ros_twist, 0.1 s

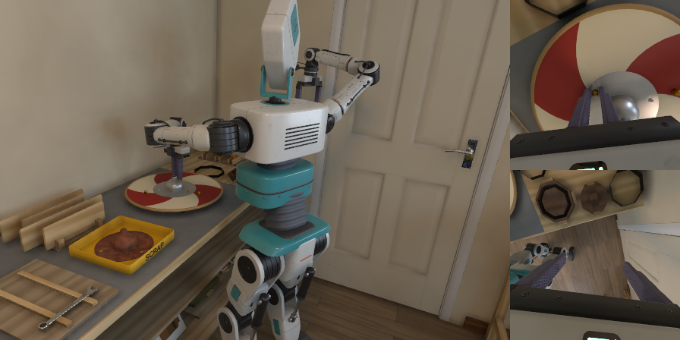R 316 -478 359, 0 0 -100, 0 -100 0, 128. L 569 98 44, 0 0 -100, -99 -13 0, 20. Base. Camera -810 904 684, 68 -64 -35, -67 -74 5

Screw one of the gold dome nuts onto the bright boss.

right_twist: {linear: {x: 0.000, y: 0.000, z: 0.000}, angular: {x: 0.00, y: 0.00, z: 0.00}}
right_gripper: {position: 0.128}
left_twist: {linear: {x: 0.000, y: 0.000, z: 0.000}, angular: {x: 0.01, y: 0.02, z: 2.20}}
left_gripper: {position: 0.020}
cmd_vel: {linear: {x: 0.000, y: 0.000}, angular: {z: 0.00}}
